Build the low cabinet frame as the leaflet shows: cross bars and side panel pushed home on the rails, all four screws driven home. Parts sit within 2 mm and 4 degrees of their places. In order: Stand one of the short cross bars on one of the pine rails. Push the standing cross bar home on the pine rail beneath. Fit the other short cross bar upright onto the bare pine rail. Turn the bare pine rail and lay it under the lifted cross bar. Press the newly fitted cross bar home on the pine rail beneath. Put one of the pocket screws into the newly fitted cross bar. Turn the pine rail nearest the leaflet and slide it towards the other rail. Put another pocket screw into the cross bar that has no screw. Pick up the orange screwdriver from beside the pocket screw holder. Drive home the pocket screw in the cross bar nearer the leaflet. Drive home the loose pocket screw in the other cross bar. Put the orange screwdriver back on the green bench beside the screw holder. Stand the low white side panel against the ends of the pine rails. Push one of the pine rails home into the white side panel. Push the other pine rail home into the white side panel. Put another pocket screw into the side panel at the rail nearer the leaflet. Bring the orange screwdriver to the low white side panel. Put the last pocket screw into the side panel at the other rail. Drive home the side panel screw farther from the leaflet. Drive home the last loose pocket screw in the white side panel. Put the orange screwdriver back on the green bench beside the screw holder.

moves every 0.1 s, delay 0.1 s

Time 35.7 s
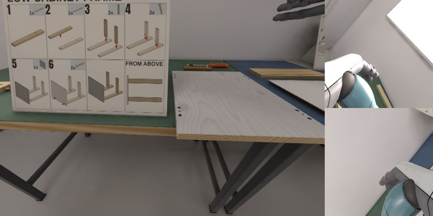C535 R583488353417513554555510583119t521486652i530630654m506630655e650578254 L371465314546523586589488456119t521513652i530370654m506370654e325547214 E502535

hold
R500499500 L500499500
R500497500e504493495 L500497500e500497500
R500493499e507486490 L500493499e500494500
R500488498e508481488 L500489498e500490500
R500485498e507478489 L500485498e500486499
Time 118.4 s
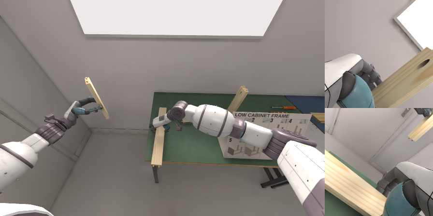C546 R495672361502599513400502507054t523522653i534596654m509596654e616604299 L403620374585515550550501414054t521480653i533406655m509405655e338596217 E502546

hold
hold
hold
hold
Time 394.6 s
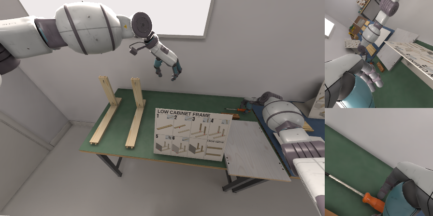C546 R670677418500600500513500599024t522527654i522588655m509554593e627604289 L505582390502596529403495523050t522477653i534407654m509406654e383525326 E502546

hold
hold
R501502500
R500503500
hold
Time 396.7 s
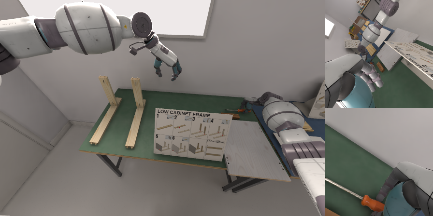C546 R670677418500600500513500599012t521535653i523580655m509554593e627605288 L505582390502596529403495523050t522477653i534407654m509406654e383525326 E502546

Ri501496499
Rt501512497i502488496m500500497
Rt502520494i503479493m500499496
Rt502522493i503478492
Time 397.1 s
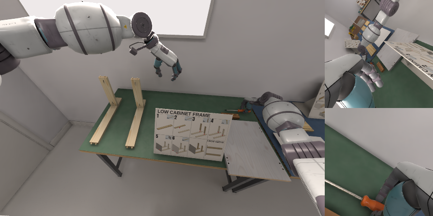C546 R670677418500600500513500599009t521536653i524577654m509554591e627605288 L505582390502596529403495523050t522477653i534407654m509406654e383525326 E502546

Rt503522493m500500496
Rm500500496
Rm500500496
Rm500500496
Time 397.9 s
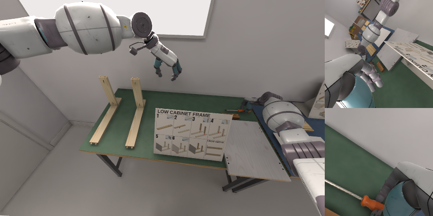C546 R670677418500600500513500599008t521537653i524576654m509554582e627605288 L505582390502596529403495523050t522477653i534407654m509406654e383525326 E502546

R500490500
R500486500i504479493m500501498
R500483500
R501485500
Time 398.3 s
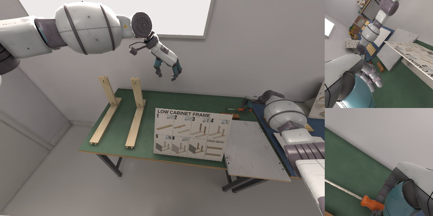C546 R670673418500600501513499599008t521537653i524576654m509554580e628604287 L505581390502596529403495523050t522477653i534407654m509406654e383525326 E502546

R501491500
hold
hold
hold
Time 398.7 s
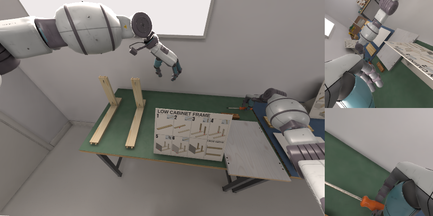C546 R670670418500600500513500599008t521537652i525576655m509555579e630604286 L505582390502596529403495523050t522477653i534407654m509406654e383525326 E502546

R500488499
R499475497
R499460496
R498453494
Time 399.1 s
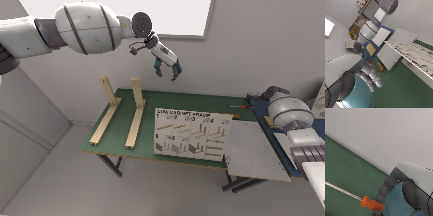C546 R669664417500600501513499599008t521537652i525576655m509555579e632603284 L505581390502596529403495523050t522477653i534407654m509406654e383525325 E502546

R495448491502500500500e521491481
R489449488504500500500e522494473
R482454484506500500500e522499466
R477457481508500500500
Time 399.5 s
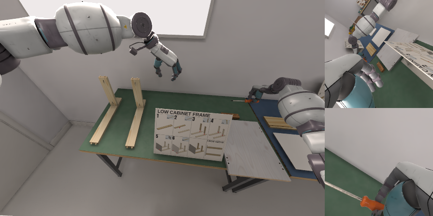C546 R666644414501600504513495599008t521537652i525576655m509555579e639600276 L505582390502596529403495523050t522477653i534407654m509406654e383525326 E502546

R474459479509500499500
R473458479510500499500
R472458479510500500500
R472459478510499500500
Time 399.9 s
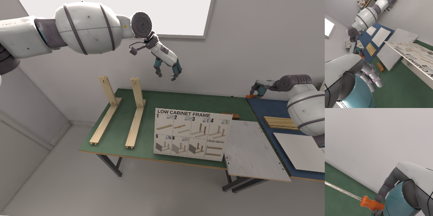C546 R656627406503598518513482597008t521537652i525576655m509555579e647601261 L505581390502596529403495523050t522477653i534407654m509406654e383525326 E502546

R472459479510499500500
R473459479510500499500
R472460479510500499500
R473461480510500499500t504522493m500501499
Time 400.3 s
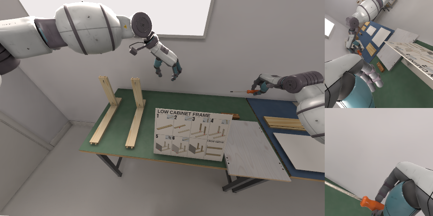C546 R645610398505595532513468594008t521537652i525576655m509555579e652600248 L505582390502596529403495523050t522477653i534407654m509406654e383525326 E502546

R477466483508499500500
R483474487506499500500
R491486493
R497496498501500500500
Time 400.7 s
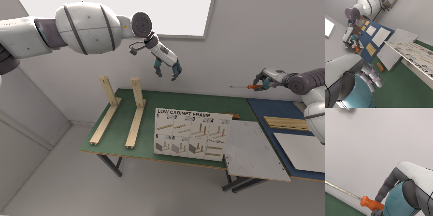C546 R636598392506591542511458590008t522537653i525576655m509556578e654600241 L505581390502596529403495523050t522477653i534407654m509406654e383525326 E502546

hold
hold
R500499500
hold
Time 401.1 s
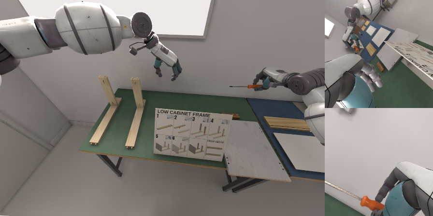C546 R636598392506591542512458590008t522537653i525576655m509556578e654600240 L505582390502596529403495523050t522477653i534407654m509406654e383525326 E502546

hold
R500499500
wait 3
B500501500
B500503500
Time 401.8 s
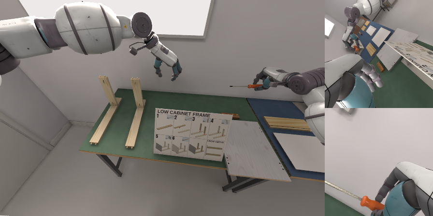C546 R636597392505591542512458590008t522537653i525576655m509556578e654600240 L505582390502596529403495523050t522477653i534407654m509406654e383525326 E502546

B500507500
Rt505522493 B500511500
B500516500
B499520500
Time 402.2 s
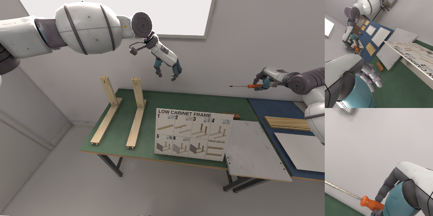C546 R636597392505591542512458590008t522537653i525576655m509556578e653600240 L505582390502596529403495523050t522477653i534407654m509406654e383525326 E502546

B499523500
B499526500
B499529500
B499532500
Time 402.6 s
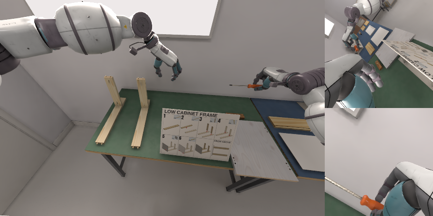C546 R636597392505591542512458590008t523537653i525576655m509556578e654600240 L505582390502596529403495523050t522477653i534407654m509406654e383525326 E502546

B499534500
B500537500
B499539500
B499540500
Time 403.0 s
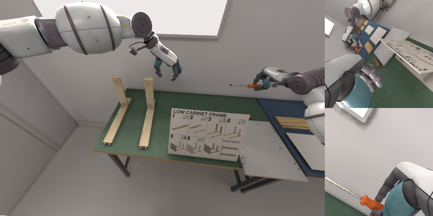C546 R636597392505591542512458590008t523537653i525576655m509556578e654600240 L505582390502596529403495523050t522477653i534407654m509406654e383525326 E502546

B499541500
B499542500
B499542500
B499541500
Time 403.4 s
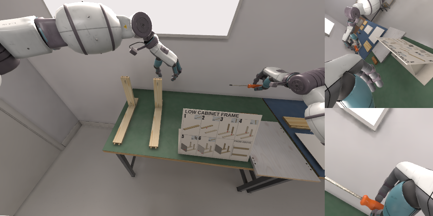C546 R636597392505591542512458590008t523537653i525576655m509556578e654600240 L505581390502596529403495523050t522477653i534407654m509406654e383525326 E502546

B499541500
B499540500
B499539500
B499537500
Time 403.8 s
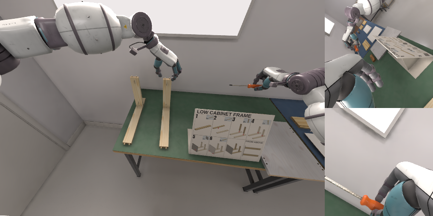C546 R636597392506591542512458590008t523537653i525576655m509556578e654600240 L505582390502596529403495523050t522477653i534407654m509406654e383525326 E502546

B499536500
B499533500
B499530500
B500527501
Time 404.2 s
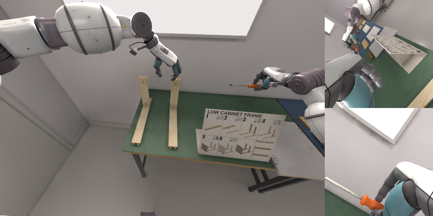C546 R636597392506591542512458590008t523537653i525576655m509556578e654600240 L505582390502596529403495523050t522477653i534407654m509406654e383525326 E502546

B500524500
B500520500
B499516500
Rt502522493 B499512500
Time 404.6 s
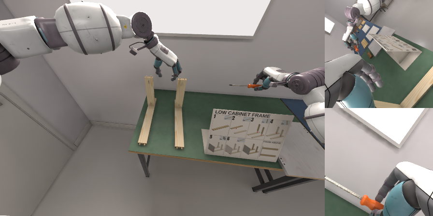C546 R636597392506591542512458590008t523537653i525576655m509556578e654600240 L505582390502596529403495523050t522477653i534407654m509406654e384525326 E502546

B500509500
hold
hold
hold
